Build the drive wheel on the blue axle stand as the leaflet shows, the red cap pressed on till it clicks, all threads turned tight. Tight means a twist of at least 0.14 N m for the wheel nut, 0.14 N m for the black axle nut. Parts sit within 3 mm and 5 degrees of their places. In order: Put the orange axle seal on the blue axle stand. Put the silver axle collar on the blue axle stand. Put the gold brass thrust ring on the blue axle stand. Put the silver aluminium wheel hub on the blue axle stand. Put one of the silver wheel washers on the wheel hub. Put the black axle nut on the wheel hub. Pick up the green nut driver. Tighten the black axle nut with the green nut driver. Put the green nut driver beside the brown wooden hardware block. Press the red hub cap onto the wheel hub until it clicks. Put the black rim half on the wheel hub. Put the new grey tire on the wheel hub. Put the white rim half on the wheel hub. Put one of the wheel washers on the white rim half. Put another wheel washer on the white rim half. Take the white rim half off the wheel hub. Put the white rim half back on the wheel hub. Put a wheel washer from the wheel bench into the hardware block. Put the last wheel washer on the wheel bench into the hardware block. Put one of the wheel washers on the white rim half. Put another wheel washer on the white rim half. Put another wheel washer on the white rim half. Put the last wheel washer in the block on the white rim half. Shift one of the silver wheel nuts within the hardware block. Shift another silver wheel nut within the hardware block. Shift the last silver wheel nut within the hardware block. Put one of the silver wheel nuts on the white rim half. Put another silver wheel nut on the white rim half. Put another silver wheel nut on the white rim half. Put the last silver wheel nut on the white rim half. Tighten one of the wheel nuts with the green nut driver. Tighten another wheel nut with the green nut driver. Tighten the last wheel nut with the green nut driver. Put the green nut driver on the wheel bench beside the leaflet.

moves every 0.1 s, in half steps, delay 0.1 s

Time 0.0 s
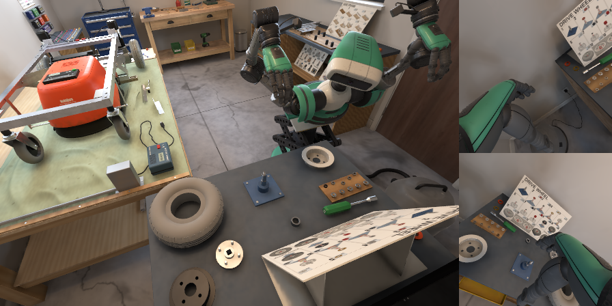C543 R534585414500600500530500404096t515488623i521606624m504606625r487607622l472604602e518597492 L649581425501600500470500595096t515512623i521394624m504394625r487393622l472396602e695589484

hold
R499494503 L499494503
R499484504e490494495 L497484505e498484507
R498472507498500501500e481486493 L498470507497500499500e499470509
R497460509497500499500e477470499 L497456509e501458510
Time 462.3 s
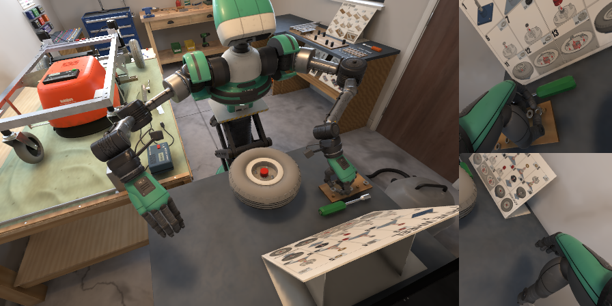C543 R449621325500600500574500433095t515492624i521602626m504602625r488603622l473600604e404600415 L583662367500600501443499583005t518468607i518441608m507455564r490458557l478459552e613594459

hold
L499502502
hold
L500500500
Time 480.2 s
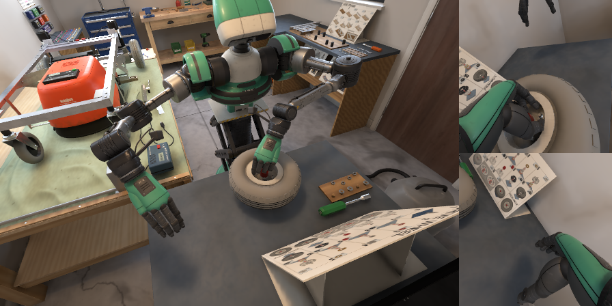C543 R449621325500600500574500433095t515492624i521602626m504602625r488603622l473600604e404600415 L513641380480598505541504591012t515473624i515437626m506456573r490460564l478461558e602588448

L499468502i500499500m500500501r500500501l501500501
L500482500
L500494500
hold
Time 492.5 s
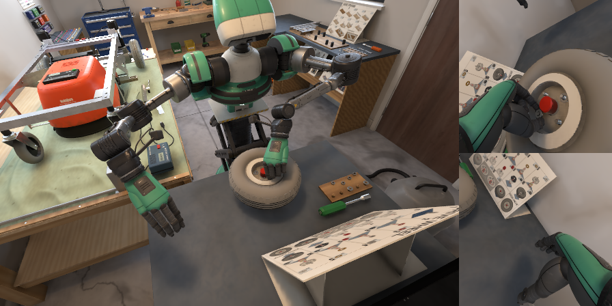C543 R449621325500600500574500433095t515492624i521602626m504602625r488603622l473600604e404600415 L527644373512599490542504591007t514470624i515439625m506457573r490460565l479461559e601586448

Lt500499500i500500501
L500500500t500501500i500499500
Lt500502500i500498500
L500492500t500503500i500498499e501488503
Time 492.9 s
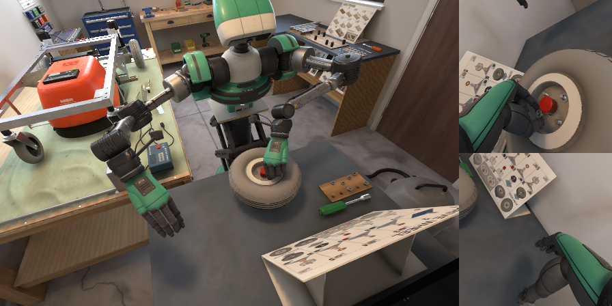C543 R449621325500600500574500433095t515492624i521602626m504602625r488603622l473600604e404600415 L527644373512599490542504591007t514470625i516439626m506457572r490460565l479461559e601586448

L502482501
L500470500i499498500m500500501
L500466500t501500500r500500501l500500501
L500466500i500498501m500500501
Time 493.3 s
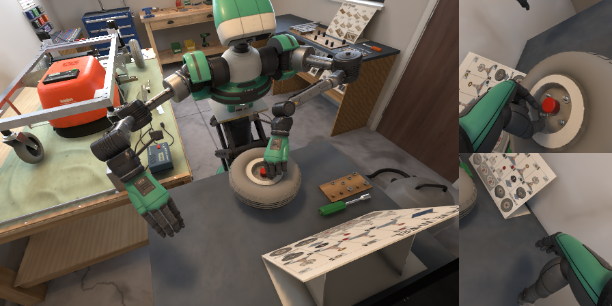C543 R449621325500600500574500433095t515492624i521602626m504602625r488603622l473600604e404600415 L527641373512599490542504591011t514473625i516437625m506457573r490460565l479461559e601583448

L500470500
L499482502i500499500m500500501
L499492502
hold
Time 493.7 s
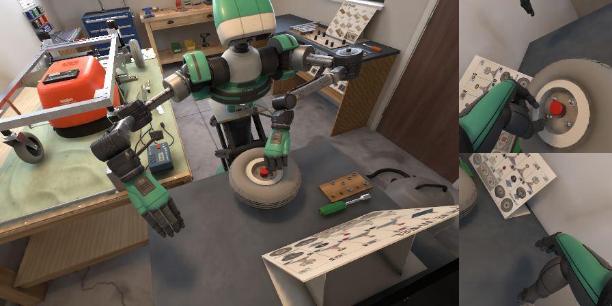C543 R449621325500600500574500433095t515492624i521602626m504602625r488603622l473600604e404600415 L527635373512599490542504591011t515472625i516435626m506457574r490460566l479461559e601581449

hold
L506478501i500499500
L515458500
L539456500
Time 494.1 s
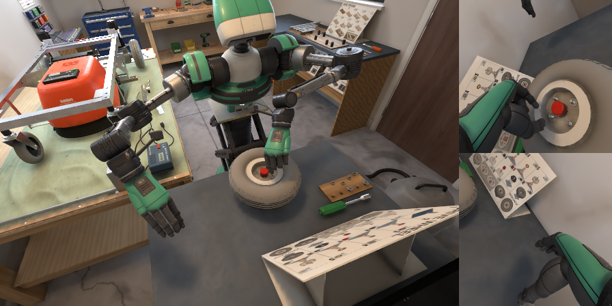C543 R449621325500600500574500433095t515492624i521602626m504602625r488603622l473600604e404600415 L528632373512599490542504591012t515472625i515434625m506457574r490460566l479461559e602580449

L567472501500498500500e533488534
L591488501e543496545
L606498503500498500500
L610508503502496501500
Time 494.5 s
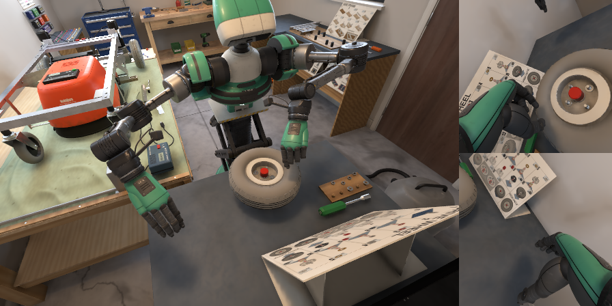C543 R449621325500600500574500433095t515492624i521602626m504602625r488603622l473600604e404600415 L542627373512599490541504591012t515472625i515434625m506457574r490460566l479461559e608578455

L610514503
L607522501500496500500
L605532500e530518546
L602542501500496500500e525518542
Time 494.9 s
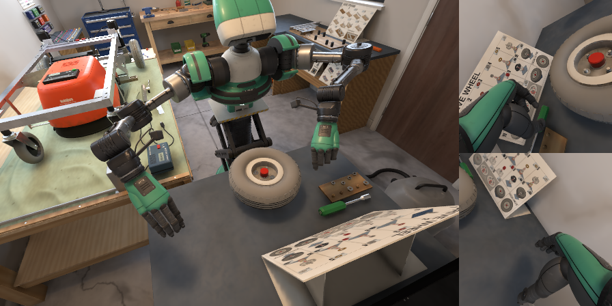C543 R449621325500600500574500433095t515492624i521602626m504602625r488603622l473600604e404600415 L565631372511599491539504592012t515472625i515434625m506457574r490460566l479461559e618583466

L598550502e521520538
L593558502500496500500
L590560500
L584566502501496498500
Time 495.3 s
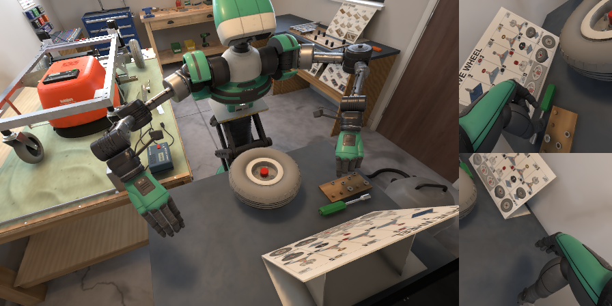C543 R449621325500600500574500433095t515492624i521602626m504602625r488603622l473600604e404600415 L585642372511599491537504593012t515472625i515434625m506457574r490460566l479461559e623587474

L576564501
L552558501498498499500
L526548501
L508526501
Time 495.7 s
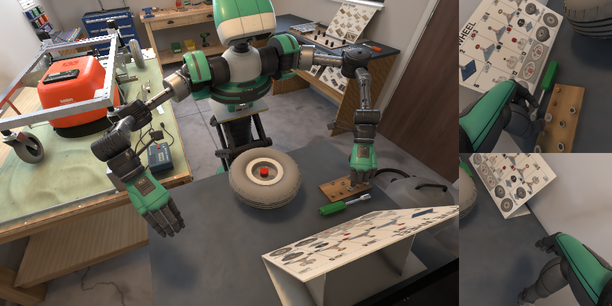C543 R449621325500600500574500433095t515492624i521602626m504602625r488603622l473600604e404600415 L598655371512599491536504593012t515472625i515434625m506457574r490460566l479461559e624593477

L502508501
hold
hold
hold
L498514499
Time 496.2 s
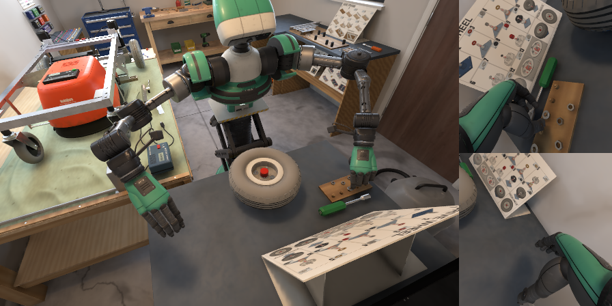C543 R449621325500600500574500433095t515492624i521602626m504602625r488603622l473600604e404600415 L599657371512599491535504593012t515472625i515434625m506457574r490460566l479461559e624595477

L497528497
L499532497502498501500
L500524500e498502495
L502514501500500500500
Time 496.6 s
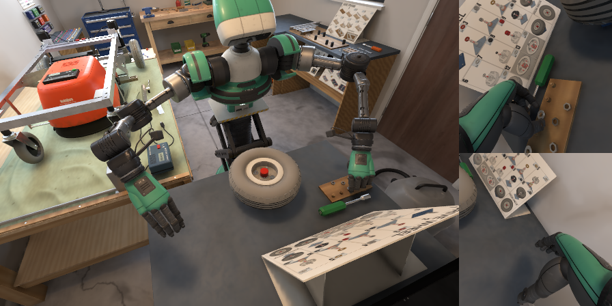C543 R449621325500600500574500433095t515492624i521602626m504602625r488603622l473600604e404600415 L598662371512599492535504594012t515472625i515434625m506457574r490460566l479461559e624596476

L500504500
hold
L499500502
Lt500497500i500502500
Lt500494500i500504500
Li500504500
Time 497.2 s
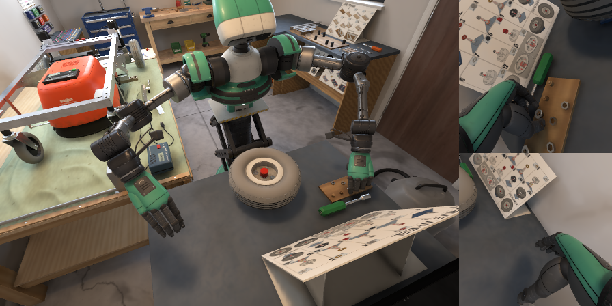C543 R449621325500600500574500433095t515492624i521602626m504602625r488603622l473600604e404600415 L598664371512599491535504594011t515472625i516434625m506457574r490460566l479461559e624596476

Lt500495500i500505500
Lt500499499i500501499
Li500501499m500500499r500500499l500500499
hold
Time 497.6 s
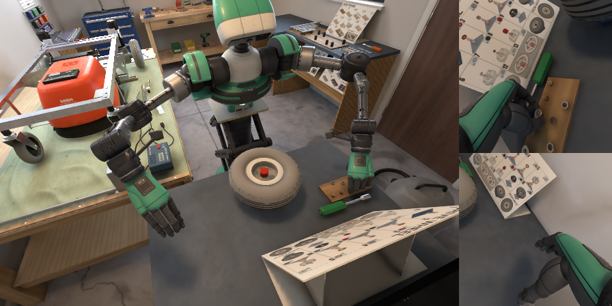C543 R449621325500600500574500433095t515492624i521602626m504602625r488603622l473600604e404600415 L598664371512599491535504594006t515468625i515437626m506457574r490460566l479461559e624596476

Lm500500498
hold
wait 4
L500498500
L500496500
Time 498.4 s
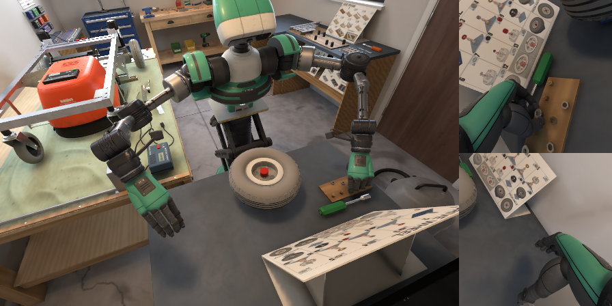C543 R449621325500600500574500433095t515492624i521602626m504602625r488603622l473600604e404600415 L598664371512599491535504594007t515468624i515437625m506457572r491460565l479461559e624596476

L500492500
L499490502
L499486502
L497470501500498500500
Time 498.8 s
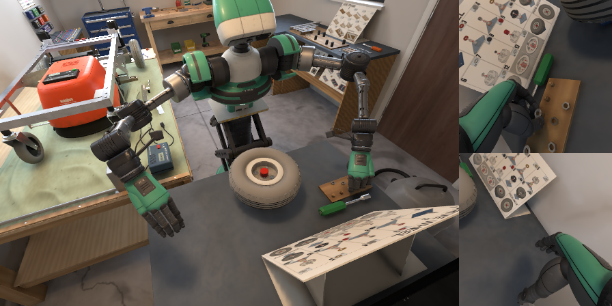C543 R449621325500600500574500433095t515492624i521602626m504602625r488603622l473600604e404600415 L598662371512599491535504594007t515468624i515437625m506457572r491460565l479461559e624596476

L491454500500494500500
L475448502500482500500
L461452505500472500500
L450458504500466500500
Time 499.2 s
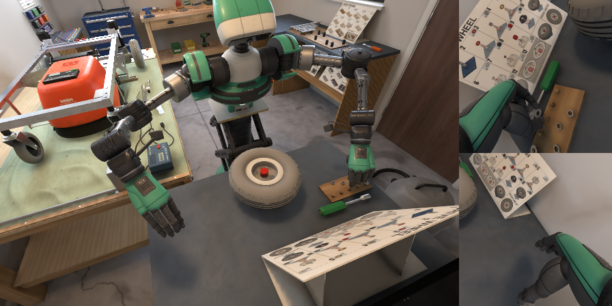C543 R449621325500600500574500433095t515492624i521602626m504602625r488603622l473600604e404600415 L595653372512599492527504596007t515468624i515437625m506457572r491460565l479461559e624593477

L448462503500464500500
L448466503500464500500e488480473
L446466503500464500500e484478467
L447468505502462501500e478478460
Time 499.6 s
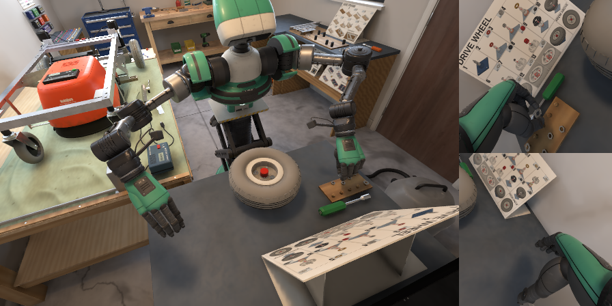C543 R449621325500600500574500433095t515492624i521602626m504602625r488603622l473600604e404600415 L585646373514599495502505600007t515468624i515437625m506457572r491460565l479461559e622589473

L447466505502462501500
L447466505500464500500
L446468504500464500500
L446468503500462500500
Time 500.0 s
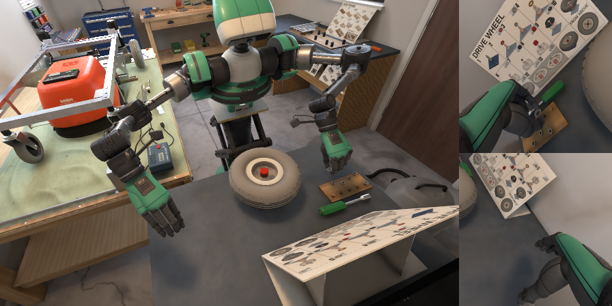C543 R449621325500600500574500433095t515492624i521602626m504602625r488603622l473600604e404600415 L574639375515599499475505597007t515468624i515437625m506457572r491460565l479461559e617585465

L448470503502462501500
L445476506502464501500e453480449
L443480505502464501500e448480449
L443484505500464500500
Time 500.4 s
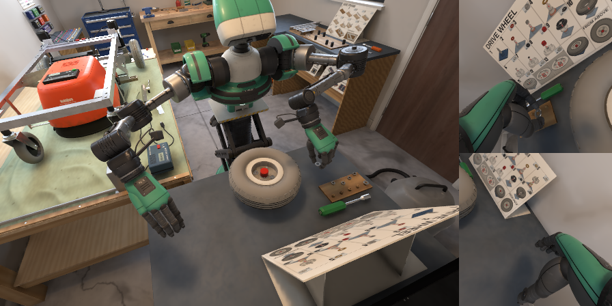C543 R449621325500600500574500433095t515492624i521602626m504602625r488603622l473600604e404600415 L563633376514599503450504587007t515468624i515437625m506457572r491460565l479461559e609582455

L443488505500464500500
L441492505502464501500
L440496506502462501500e434486457
L438498506502462501500e427476461
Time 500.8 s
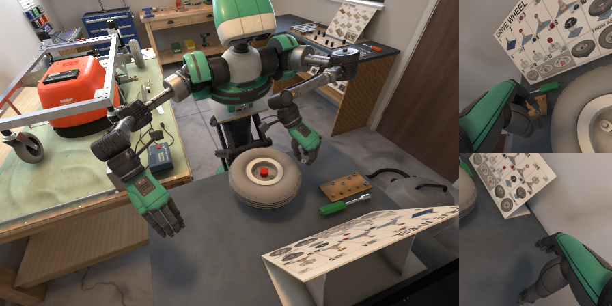C543 R449621325500600500574500433095t515492624i521602626m504602625r488603622l473600604e404600415 L551631377512599507429504571007t515468624i515437625m506457572r491460565l479461559e596580445

L438498506500464500500e427472468
L440500506500466500500e426482469
L447504505500468500500e430484476
L463514504502478501500e447484485
